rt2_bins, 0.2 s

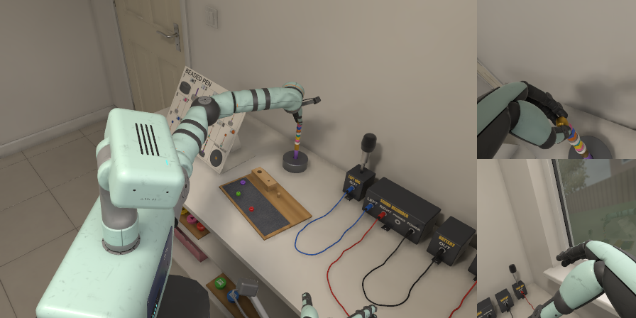R 434 -111 438, 36 82 -44, 93 -30 21, 81, tips 13 -10 103, 18 89 104, 3 90 105. L 413 775 209, 33 9 -94, 27 -96 0, 8, tips 13 -29 104, 20 -50 105, 6 -50 105. Base. Camera 318 -456 981, -8 78 -62, 99 10 0

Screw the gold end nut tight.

0 128 128 128 128 128 128 0 128 128 128 128 128 128 128 128 128 128 128 128 128 128 124 255 128 126 127 128 129 127 128 129 127 128 128 128
